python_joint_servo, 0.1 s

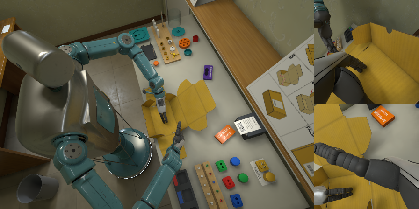R joints 55 64 -76 107 94 -36 75, 425 -166 110, -23 89 -40, 72 -12 -68, 95, tips 116 11 65, 23 118 119, 4 124 122. L joints 78 23 -110 87 99 -29 -39, 416 4 15, 1 -2 -100, 2 100 -2, 96, tips 16 10 122, 21 -106 124, 4 -107 125. Torso joints 341. Base. Camera 388 -440 993, 1 47 -88, 96 -26 -13
right.servo_j([0.957, 1.114, -1.332, 1.866, 1.641, -0.626, 1.315])
right.gripper.move(0.095)
right.move_thumb(0.116, 0.011, 0.065)
right.move_index(0.023, 0.118, 0.119)
right.move_middle(0.004, 0.124, 0.122)
left.servo_j([1.353, 0.403, -1.917, 1.515, 1.720, -0.502, -0.686])
left.gripper.move(0.096)
left.move_thumb(0.016, 0.010, 0.122)
left.move_index(0.021, -0.106, 0.124)
left.move_middle(0.004, -0.107, 0.125)
torso.move(0.341)
base.move(0.000, 0.000, 0.000)

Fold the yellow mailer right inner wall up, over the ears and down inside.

right.servo_j([0.930, 1.203, -1.318, 1.912, 1.737, -0.659, 1.279])
right.gripper.move(0.088)
right.move_thumb(0.083, -0.004, 0.102)
right.move_index(0.021, 0.098, 0.125)
right.move_middle(0.004, 0.098, 0.125)
left.servo_j([1.392, 0.394, -1.964, 1.569, 1.639, -0.487, -0.547])
left.move_thumb(0.016, 0.007, 0.123)
left.move_middle(0.002, -0.108, 0.126)
